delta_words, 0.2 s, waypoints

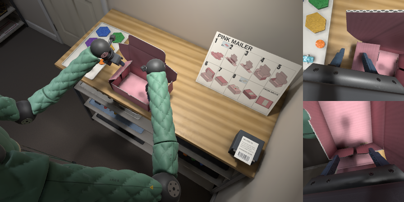R 6 1007 605, 1 100 0, 55 0 83, 90. L -197 969 784, 24 90 36, 83 0 -56, 53. Base. Camera 1095, -1 87 48, 100 2 0

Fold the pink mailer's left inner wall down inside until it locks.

R down 3 tipaway 0 L right 18 down 8 near 12 tipaway 0 open 1 B500500500
